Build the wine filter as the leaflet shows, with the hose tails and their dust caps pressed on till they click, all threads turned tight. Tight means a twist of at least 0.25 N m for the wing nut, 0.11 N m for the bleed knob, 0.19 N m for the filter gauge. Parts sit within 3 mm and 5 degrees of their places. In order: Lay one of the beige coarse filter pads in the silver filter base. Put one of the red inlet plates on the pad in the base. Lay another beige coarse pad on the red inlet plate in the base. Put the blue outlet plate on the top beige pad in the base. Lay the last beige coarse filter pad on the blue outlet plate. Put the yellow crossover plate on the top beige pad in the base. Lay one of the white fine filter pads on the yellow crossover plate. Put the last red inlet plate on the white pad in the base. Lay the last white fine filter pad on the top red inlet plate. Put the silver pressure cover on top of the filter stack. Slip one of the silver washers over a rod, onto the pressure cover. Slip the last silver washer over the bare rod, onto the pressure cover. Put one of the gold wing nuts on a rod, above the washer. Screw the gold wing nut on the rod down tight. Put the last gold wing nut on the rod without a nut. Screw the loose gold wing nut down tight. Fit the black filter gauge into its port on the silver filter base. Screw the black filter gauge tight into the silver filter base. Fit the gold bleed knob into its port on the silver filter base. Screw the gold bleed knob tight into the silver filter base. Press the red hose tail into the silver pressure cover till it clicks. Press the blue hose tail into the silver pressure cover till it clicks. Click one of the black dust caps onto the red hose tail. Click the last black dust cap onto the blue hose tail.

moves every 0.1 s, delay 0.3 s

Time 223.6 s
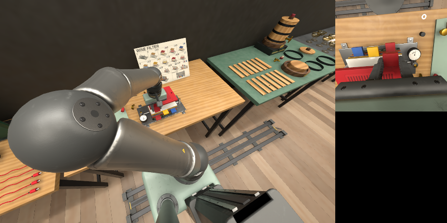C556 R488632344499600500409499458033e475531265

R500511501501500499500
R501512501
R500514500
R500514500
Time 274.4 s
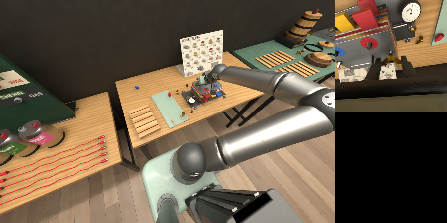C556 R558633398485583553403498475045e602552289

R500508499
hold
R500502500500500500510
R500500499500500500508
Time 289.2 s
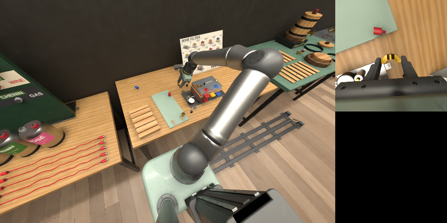C556 R526645411471595513480481596045e577550329

R531476503524481493500
R534483503524482491500
R536488502524483490500
R538493502524484488500
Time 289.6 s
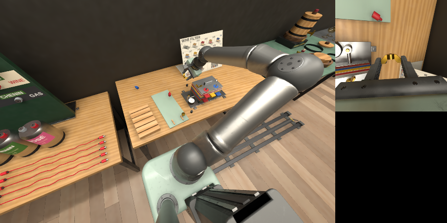C556 R536626412469586540447450568045e586545312

R539496503523485487500
R538497503523486486500e528526473
R540497502523487484500
R541496501524488483500
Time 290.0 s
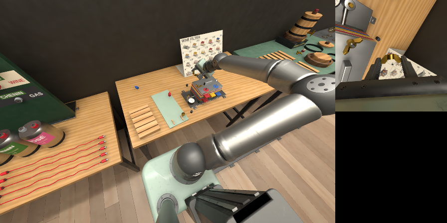C556 R553621414469573562424442530045e597549298

R542497501523490482500
R545499501523491481500
R547502501522492480500
R547506500521494481500
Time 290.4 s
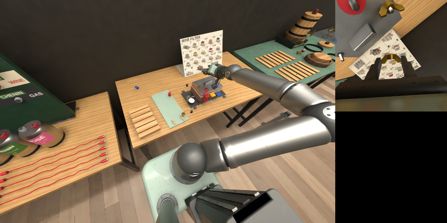C556 R571619415471554579409459495045e609561285

R532513500516496486500e513542486
R516520501510498491500e504515497
R506519501506500494500
R502515500503500497500
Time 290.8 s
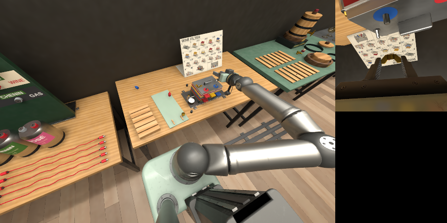C556 R591621415474534590403490476045e620584275

R500508500
hold
hold
R499503500498500499500
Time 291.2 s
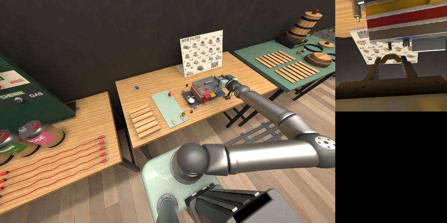C556 R593628415476528593403500475045e621587275

R498506499497500499500
R498506500498500500500
R500505500
hold
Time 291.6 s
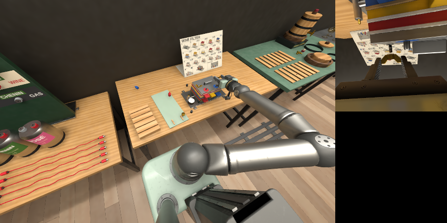C556 R593630415476530592403500475045e620586275

hold
hold
R500505499
R500508499
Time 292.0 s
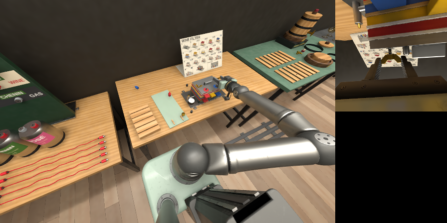C556 R593631415476531592403500475045e620585276

R500506499
R499502499500500500510
R499502499500500500508
R500500500
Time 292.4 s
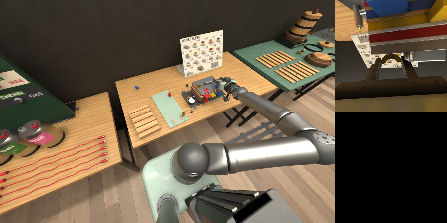C556 R593633415476531592403500475045e620585277

hold
R500499500498500500500
R500494499488500497500
R502489497477500494500
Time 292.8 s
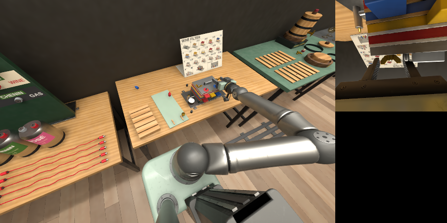C556 R593634415476530592403500475053e620584277

R501489496471500492500
R501491496468500492500
R500493496467500491500
R500495496466500491500
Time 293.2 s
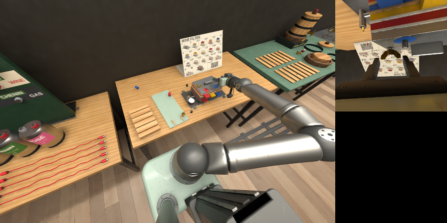C556 R594631414479553582403500475053e619580278

R500503497466500492500
R501511498467500492500
R502518496467500491500
R503519494470500492500
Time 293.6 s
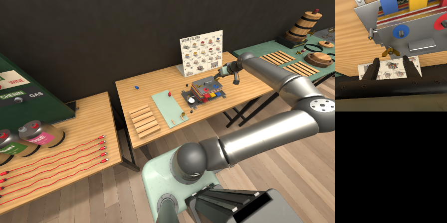C556 R594628413487585551403500475053e610565293

R509513495481500495500
R514505499
R505501507499500499500
R494501516
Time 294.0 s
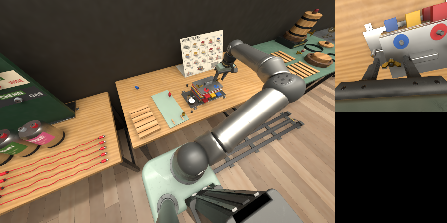C556 R594634411498600506403500474053e599564317

R494501521500497499500
R500501523500494500500
R509501521500491500500
R517500515501489500500
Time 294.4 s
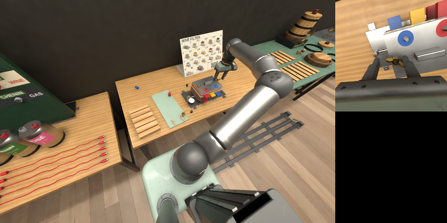C556 R596635415500600500404500474053e596567324

R520500506501489500500
R521500497500489499500
R515500488500489499500
R508500482500489500500
